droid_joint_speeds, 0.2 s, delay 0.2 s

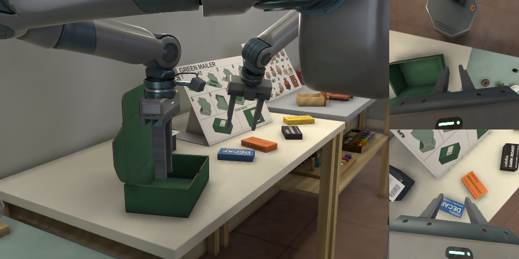R joints 91 45 -124 114 50 -65 -49, 601 -298 884, 35 -16 -92, -69 -71 -14, 69. L joints 86 45 -114 136 68 -74 126, 401 200 916, 0 0 -100, -53 85 0, 30. Torso joints 802. Base. Camera -336 817 1278, 69 -67 -27, -70 -72 -2

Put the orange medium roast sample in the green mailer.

[-0.12, 0.47, 0.04, -0.10, -0.25, 0.53, -1.38, 0.46, 0.01, 0.00, 0.00, 0.00, 0.01, 0.00, 0.00, 0.76, -0.004, 0.000, 0.000, 0.00]
